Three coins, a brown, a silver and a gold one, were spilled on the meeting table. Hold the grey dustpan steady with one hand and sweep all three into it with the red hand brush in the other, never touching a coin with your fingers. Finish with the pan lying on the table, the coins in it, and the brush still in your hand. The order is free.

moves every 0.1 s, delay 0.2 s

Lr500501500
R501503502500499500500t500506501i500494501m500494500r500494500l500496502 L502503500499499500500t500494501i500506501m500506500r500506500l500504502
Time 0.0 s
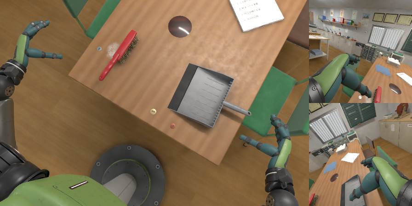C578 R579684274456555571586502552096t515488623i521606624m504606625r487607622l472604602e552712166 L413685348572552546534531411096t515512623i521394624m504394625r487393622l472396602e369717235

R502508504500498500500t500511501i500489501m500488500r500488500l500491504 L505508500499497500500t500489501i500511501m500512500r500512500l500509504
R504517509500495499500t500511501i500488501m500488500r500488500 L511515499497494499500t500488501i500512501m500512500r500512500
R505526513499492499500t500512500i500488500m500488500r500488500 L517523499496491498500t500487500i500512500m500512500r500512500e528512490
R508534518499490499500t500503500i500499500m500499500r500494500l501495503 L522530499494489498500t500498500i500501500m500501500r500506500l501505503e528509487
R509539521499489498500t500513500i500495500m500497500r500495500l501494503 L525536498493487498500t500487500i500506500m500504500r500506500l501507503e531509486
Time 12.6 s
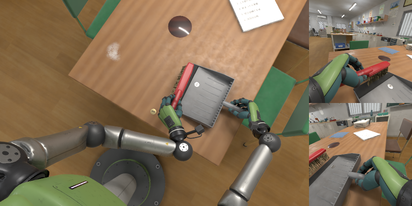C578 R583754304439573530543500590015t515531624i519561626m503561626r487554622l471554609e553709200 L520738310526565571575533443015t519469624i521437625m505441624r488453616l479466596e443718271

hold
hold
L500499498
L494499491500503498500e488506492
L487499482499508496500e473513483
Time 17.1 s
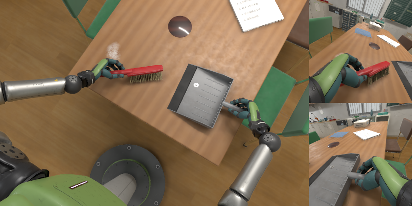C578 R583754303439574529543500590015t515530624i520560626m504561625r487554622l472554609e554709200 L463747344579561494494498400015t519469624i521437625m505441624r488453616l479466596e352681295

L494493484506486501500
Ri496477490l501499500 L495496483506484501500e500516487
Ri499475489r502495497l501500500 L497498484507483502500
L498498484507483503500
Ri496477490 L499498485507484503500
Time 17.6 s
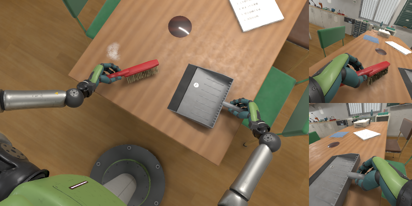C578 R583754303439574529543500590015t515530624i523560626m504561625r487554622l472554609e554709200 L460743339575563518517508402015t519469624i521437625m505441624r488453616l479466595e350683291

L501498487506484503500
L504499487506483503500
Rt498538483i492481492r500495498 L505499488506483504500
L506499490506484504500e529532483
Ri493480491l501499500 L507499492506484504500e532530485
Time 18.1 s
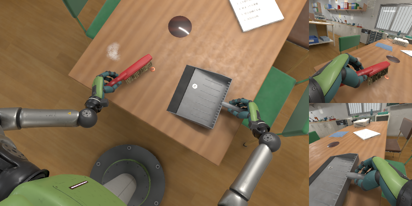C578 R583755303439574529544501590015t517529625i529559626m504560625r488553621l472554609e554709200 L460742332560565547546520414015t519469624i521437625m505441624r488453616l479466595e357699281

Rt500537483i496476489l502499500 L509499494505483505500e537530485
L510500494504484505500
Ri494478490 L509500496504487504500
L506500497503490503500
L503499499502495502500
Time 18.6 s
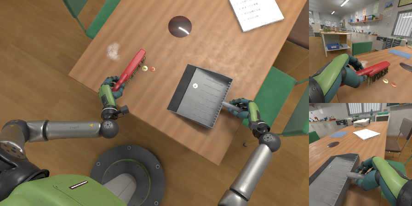C578 R583755303439574529544500590015t517529625i527559626m504560625r487553621l473554609e554709200 L463742329537564567567532433015t519469624i521437625m505441624r488453616l479466595e375716273

hold
Ri495477489
hold
L499500501
L496504509501501500500
L494509516501502500500
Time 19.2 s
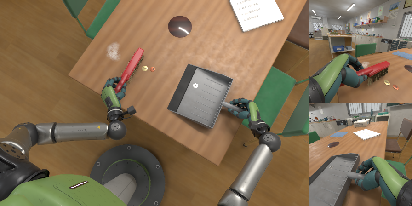C578 R583754303439574529543500590015t516530625i525560626m504560625r487553621l473554609e554709200 L464742328530564570570535438015t519469624i521437625m505441624r488453616l479466595e382719270

L496512515501502500500
L500513508500502500500
L507510499
L514508493e513505499
Ri495476489 L521506488
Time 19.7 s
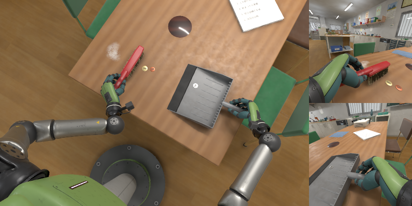C578 R583754303439574529543500590015t516530625i525560626m504560625r487553621l473554609e554709200 L463747334532564570568535436015t519469624i521437625m505441624r488453616l479466596e380718272

L526503485
L530502480
L532501477e530510491
L533501476e532509491
L533501476e532508489
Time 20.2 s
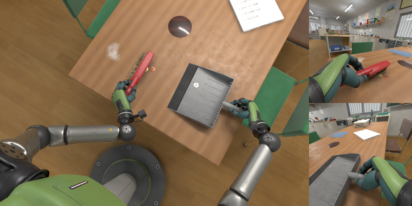C578 R583754303439574529543500590015t516530624i518560626m503560625r487553621l473554609e554709200 L476749326532563571569536437015t519469624i521437625m505441624r488453616l479466596e391722269

L535501476499500500500e534507488
Ri502475489r502495498l500499500 L535501478499499500500e536505487
L537500480498497500500e541503486
L538500482498495499500e545500485
Rt499537483l499501500 L533500486498496498500e538498488
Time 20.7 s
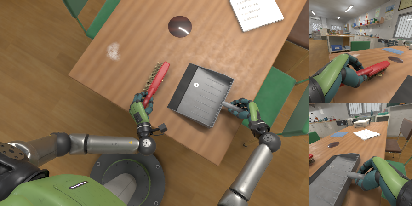C578 R583754303439574529543500590015t516530625i519560626m504560625r487553621l473553609e554709200 L494749314531563571570536438015t519469624i521437625m505441624r488453616l479466596e409726263

L525500490497498497500e526498492
L516500495495500494500
L510500499494500491500
L505500502493500488500
L504500504492499485500
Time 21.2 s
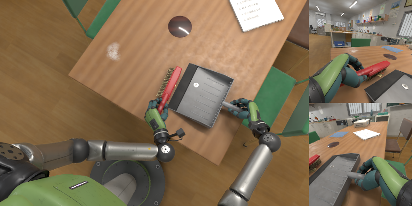C578 R583754303439574529544500590015t516530625i520560626m504560625r488553622l472554609e554709200 L508748308532563571575528441015t519469624i521437625m505441624r488453616l479466596e427726257

L504501506492497485500
L506502507492496486500
Rt498537483r501496498l501500500 L510502506493496489500e509498506
L515501504495495494500e517495514
L521500501497497501500e526491516
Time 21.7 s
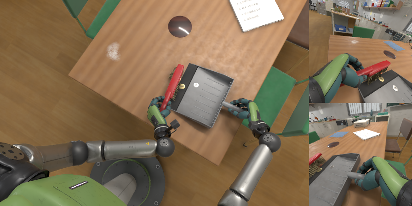C578 R583754303439574529544500590015t516530625i520560626m504560625r488553622l472554609e554709200 L512748310545561565582501443015t519469624i521437625m505441624r488453616l479466596e426726255

L524499499499500505500e529489516
L521499500501505507500e519490520
L514499501502510509500e506492524
L513499500503512511500e505492524
L515500497504511512500e511490520
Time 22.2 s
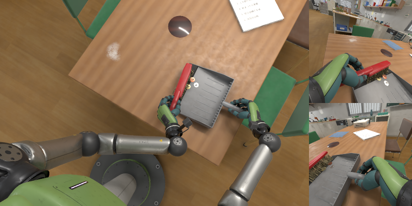C578 R583754303439574529544500590015t516530625i520560626m504560625r488553622l472554609e554709200 L522747311543562566582504443015t519469624i521437625m505441624r488453616l479466596e437722263

L520501493503507511500e521488513
L522502491502504509500e527487505
L518496492501502505500e521491498
L508488496e508497498
L496481503499500501500
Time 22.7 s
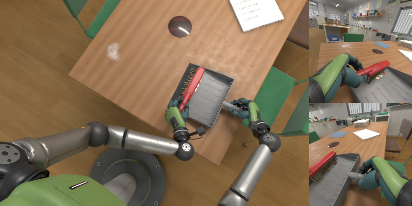C578 R583754303439574529544500590015t516530625i520560626m504560625r488553622l472554609e554709200 L531746308540564566572522435016t519469624i521437625m505441624r488453616l479466596e446716272

Rt497537483 L484478509500498501500
L473483514501497502500
L467490515502496503500
L470494514502496502500e476508502
L479495510502497501500e482509493
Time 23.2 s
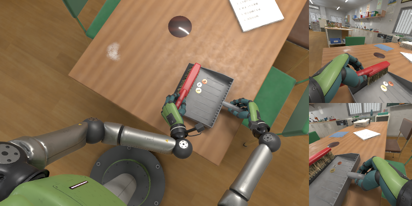C578 R583754303439574529544500590015t516530625i520560626m504560625r488553622l472554609e554709200 L524738311535566566573525437015t519469624i521437625m505441624r488453616l479466595e443716275

L489497505e491505494
hold
L500500500501500500500
hold
Rt498529489i500481492m501490495r500497498 L499499500
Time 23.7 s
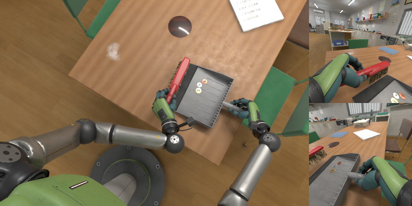C578 R583754303439574529544500590015t516530625i520560626m504560625r488553622l472554609e554709200 L516737315532566568575527440015t519469624i521437625m505441624r488453616l479466595e435719274

Rt498510497i500493498m500496498r500499499 L496497502
Rt500499500i499500500m500501500r500501500l500501500 L491494504e491504497
Ri498501500m500501500r500502500l500502500 L484489508e484507492
Rt499499500i499502500m500502500r500502500l500503500 L478485510e479509490
Rt499498500i500502500m500502500r500503500l500503500 L475484513e477506497
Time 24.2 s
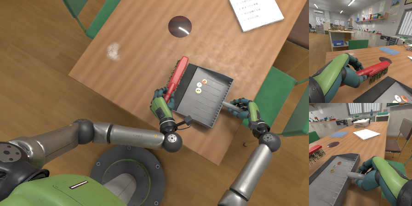C578 R583755303439574529544500590019t517528625i521561626m504562625r487554622l472555609e554709200 L513735316532566568575527439015t519469624i521437625m505441624r488453616l479466595e433720274

Rt499496500i500506500m500505500r500505500l500507500 L474484513e476502506
Rt499492499i500510499m500510500r501519500l499515500 L475484513
R500499500t499489499i500514499m500514500r501522500l500521500 L477485511
R502497499t500486500i501516500m500517500r501516500l500517501 L483488508
R504494498t500485500i501516500m500517500r500517500l501517500 L490493505
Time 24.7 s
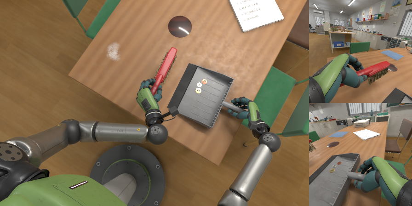C578 R583754303440574529543500590033t515522624i520570626m504570625r488568622l472567609e554709200 L500727323532566568575527439015t519469624i521437625m505441624r488453616l479466595e421722274

R507488496t500489500i500511500l501511499 L495496503
R509483495l501507499
R512478494i500502500
R514475493l500501500
R516470492l500502499 L500500499501500500500
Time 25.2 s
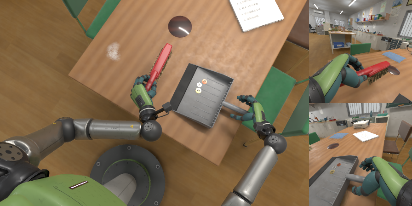C578 R586748302440574529544500590069t515505624i521589626m504589625r488589622l473590609e555708198 L496724325532566568575527439015t519469624i521437625m505441624r488453616l479466595e416722276

R517468491
R514472493
R510481495
R505491497l499503499
L500499500
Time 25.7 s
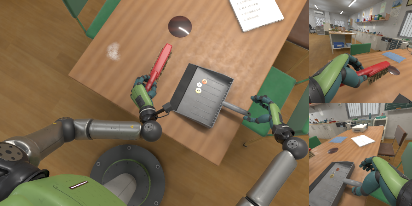C578 R594733298440574529544500590070t515504624i521589626m504589625r488589622l473588609e562703196 L496724325531566569575527440015t519469624i521437625m505441624r488453616l479466595e416722276

R500500500
hold
hold
hold
hold
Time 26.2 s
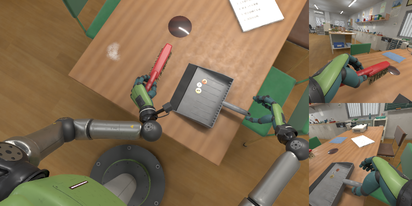C578 R595732297440574529544500590070t515504624i521589626m504589625r488589622l473589609e563703195 L496724325531566569575527440015t519469624i521437625m505441624r488453616l479466595e416722276

hold
hold
hold
hold
hold
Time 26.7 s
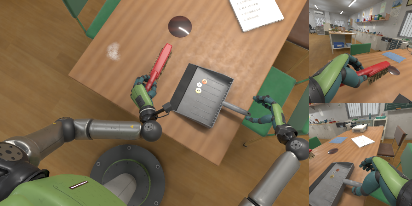C578 R595732297440574529544500590070t515504624i521589626m504589625r488589622l473589609e563703195 L496724325531566569575527440015t519469624i521437625m505441624r488453616l479466595e416722276

done
